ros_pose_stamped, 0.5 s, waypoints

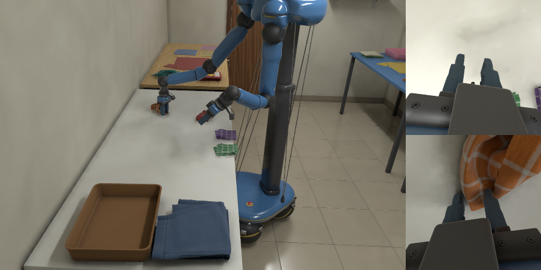R 601 -269 16, 0 0 -100, -68 -73 0, 33. L 467 321 209, 60 -28 -75, -53 -84 -12, 28. Base. Camera 825 1898 950, -20 -87 -45, -98 21 2
right_pose: {position: {x: 0.6010, y: -0.2693, z: 0.0164}, orientation: {x: 0.931, y: -0.365, z: -0.001, w: 0.001}}
right_gripper: {position: 0.0328}
left_pose: {position: {x: 0.4666, y: 0.3209, z: 0.2087}, orientation: {x: 0.891, y: -0.281, z: 0.353, w: 0.044}}
left_gripper: {position: 0.0284}
base: {forward: 0.0000, left: 0.0000, turn_left: 0.000}

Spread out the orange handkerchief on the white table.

right_pose: {position: {x: 0.5999, y: -0.2714, z: 0.0149}, orientation: {x: 0.931, y: -0.365, z: 0.001, w: 0.000}}
right_gripper: {position: 0.0093}
left_pose: {position: {x: 0.4665, y: 0.3210, z: 0.2092}, orientation: {x: 0.891, y: -0.281, z: 0.353, w: 0.044}}
base: {forward: -0.0003, left: 0.0002, turn_left: 0.000}
